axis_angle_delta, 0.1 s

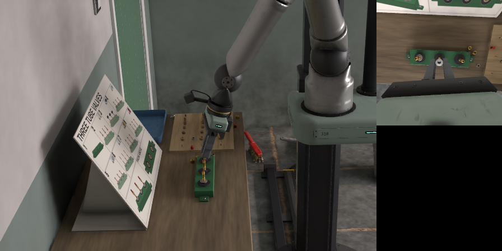R 275 -370 88, 4 -31 -95, -99 -13 0, 18. Base. Camera 1824 -294 893, -90 -7 -42, -5 100 -6

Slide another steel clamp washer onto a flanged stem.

position: 0.0 -0.1 -0.9; rotation: 0.96 0.27 -0.07 0.7; gripper: 0.0
base: 0.0 0.0 0.0
